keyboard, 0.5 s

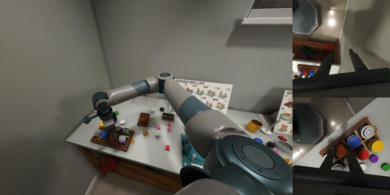R -201 530 344, -1 100 0, -51 0 86, 40. L -553 341 -16, -3 96 26, -99 0 -10, 58. Base. Head -36 36. Camera 610, 0 59 81, 100 0 0

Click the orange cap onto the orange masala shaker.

R> a1 r8 x40 L> w1
